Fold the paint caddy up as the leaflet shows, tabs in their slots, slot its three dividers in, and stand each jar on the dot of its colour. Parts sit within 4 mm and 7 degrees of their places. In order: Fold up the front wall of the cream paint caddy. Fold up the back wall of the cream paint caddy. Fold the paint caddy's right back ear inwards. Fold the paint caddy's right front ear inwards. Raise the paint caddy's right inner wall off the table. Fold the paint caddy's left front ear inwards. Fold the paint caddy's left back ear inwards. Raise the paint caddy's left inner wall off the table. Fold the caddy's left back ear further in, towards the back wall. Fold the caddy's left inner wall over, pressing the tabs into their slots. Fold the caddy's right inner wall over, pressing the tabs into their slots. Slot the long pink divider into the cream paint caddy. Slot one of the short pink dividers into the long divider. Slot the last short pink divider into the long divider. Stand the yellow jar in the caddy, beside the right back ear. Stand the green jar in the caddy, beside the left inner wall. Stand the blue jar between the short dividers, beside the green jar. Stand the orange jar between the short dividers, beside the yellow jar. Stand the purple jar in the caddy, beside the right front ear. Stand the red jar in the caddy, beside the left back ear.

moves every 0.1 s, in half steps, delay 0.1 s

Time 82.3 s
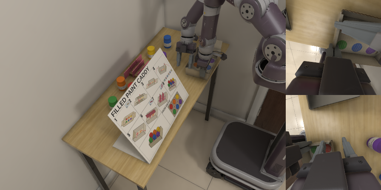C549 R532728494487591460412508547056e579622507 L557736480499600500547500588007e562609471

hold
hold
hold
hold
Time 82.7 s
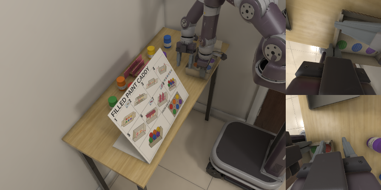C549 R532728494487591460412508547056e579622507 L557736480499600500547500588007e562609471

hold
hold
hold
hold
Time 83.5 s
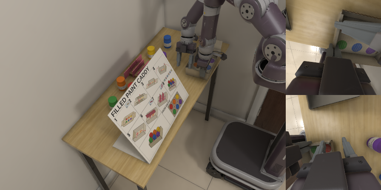C549 R532728494487591460412508547056e579622507 L557736480499600500547500588007e562609471

R500502500 L501500497500500500506
R501480502 L499494498
R506458510 L502488499500500500500
R525462541508500505500
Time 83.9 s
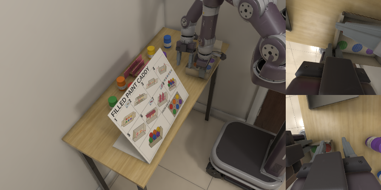C549 R532726495486592462412506547055e580619506 L556735480500600500547500588013e563609471

R546482573511500503497 L504496500500500500494
R564500580515500498500
R577506577522500493496
R584506570527500490500
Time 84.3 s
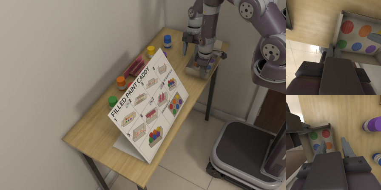C549 R545722511486595473412501548048e587609514 L556734480500600500547501588006e563607471

R590506564530498488495
R594506564530498488500
R591506563530500488497
R575508557526500489500
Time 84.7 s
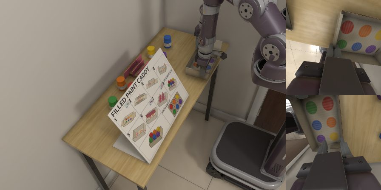C549 R562723524493599491412498547040e591604517 L556734480500600500547500588006e563607471

R557512547521500492500e498498520 Le500502500
R538520531
R518528517
R507534507
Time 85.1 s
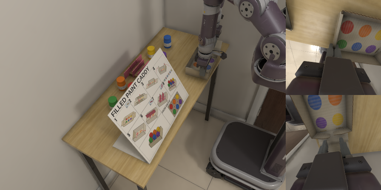C549 R573727533498600503412497547040e592603521 L556734480500600500547500588006e563607471

R502532499
R491526482
R483522466502500499506
R478514457
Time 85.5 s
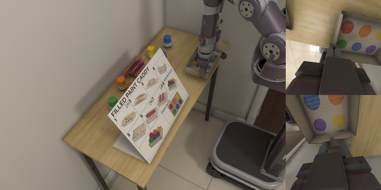C549 R572734531498600503412497547040e590609521 L556734480500600500547500588006e563608471

R478506453500500500532
R480502456
R482500464500500500540
R489500474500500500540
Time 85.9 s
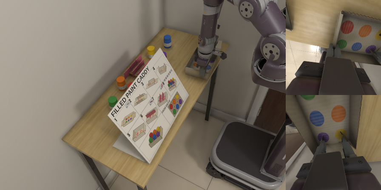C549 R567735522499600504412497547069e586611514 L556734480500600500547500588006e563608471

R495500484
R496500490
R499498494499500503490
R499496494499500503490
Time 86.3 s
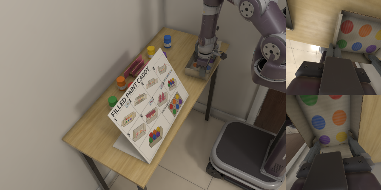C549 R566735520499600504412497547093e585612511 L556734479500600499547501588006e563608471

R500490496498500501490 L504500502
R504470500498500501480
R507450503500502500490
R510448508500514500484
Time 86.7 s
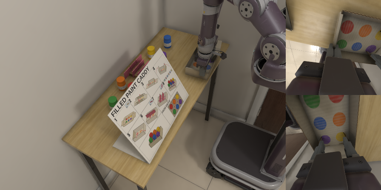C549 R566731519498600504412497547063e586609510 L556734480500600500547500588006e563607471

R515456512498528501467
R516468514498534501500
R515476517500536500489
R515480517500536500500
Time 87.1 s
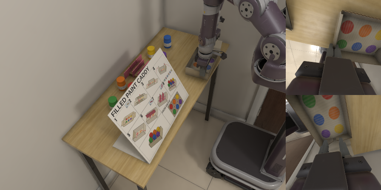C549 R568722522498600503423496564026e590600512 L556734480500600500547500588006e563608471

R517480515500536500490
R517480515500536500500
R515480517501536502495
R515482517501536502500
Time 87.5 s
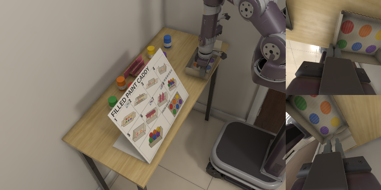C549 R572718526498600503444496583010e594596514 L556734480500600500547500588006e563608471

R518486517500536500500
R521492518500536500500
R522494520500536500500
R523496521498536501500
